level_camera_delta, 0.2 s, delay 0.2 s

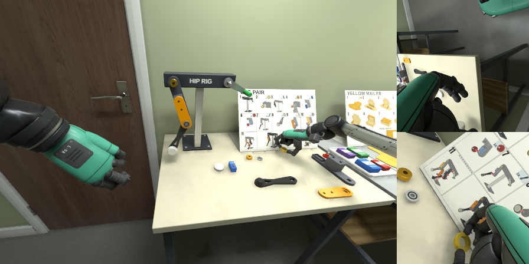R 407 377 538, 0 99 14, -56 -12 82, 14, tips 18 26 107, 18 66 108, 6 44 63, -10 41 57, -21 41 51. L -199 246 254, -10 70 70, -81 -47 35, 52, tips 15 -13 125, 24 -80 126, 6 -81 125, -10 -40 66, -21 -39 59. Base. Camera 407, 2 48 88, 100 -4 0

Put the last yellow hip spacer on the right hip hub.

R436428488540439486486t500510497i502489495m500501499r500500500l500500500 L500500500t500500500i500500500r500500500l500500500 B500500500
